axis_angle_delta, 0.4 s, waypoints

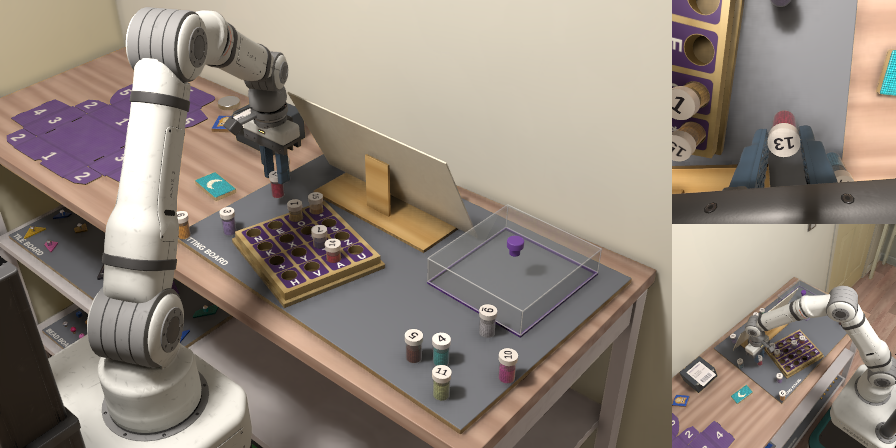R 549 230 86, 0 0 -100, -1 100 0, 27. Base. Camera -397 -885 996, 57 58 -58, 68 -73 -5

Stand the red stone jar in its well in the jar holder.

position: -1.3 -8.2 5.3; gripper: 2.4
base: 0.0 0.0 0.0
